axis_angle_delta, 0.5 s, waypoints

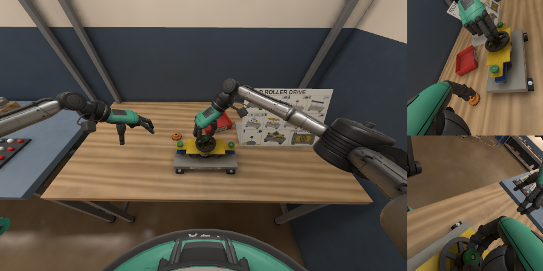R 465 -9 170, -1 -1 -100, -38 93 0, 18, tips 16 29 124, 25 62 125, 5 62 125, -10 42 56, -22 42 51. L 449 265 195, 0 0 -100, -56 83 0, 96, tips 15 12 123, 24 -105 124, 6 -106 125, -10 -40 66, -22 -39 60. Base. Head 0 47. Camera 91 0 604, 66 0 -75, 0 -100 0

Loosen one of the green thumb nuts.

right position: -0.1 0.0 0.1; rotation: -0.05 0.00 1.00 8.7; gripper: 0.3; thumb: -0.1 3.0 -1.2; index: -0.4 -1.5 -0.5; middle: 0.1 -1.5 -0.7; ring: 0.0 0.1 0.0; little: 0.0 0.0 0.0
left position: 0.0 0.0 0.0; thumb: 0.0 0.0 0.0; index: 0.0 0.0 0.0; middle: 0.0 0.0 0.0; ring: 0.0 0.0 0.0; little: 0.0 0.0 0.0
base: 0.0 0.0 0.0
head: 0.0 -0.1
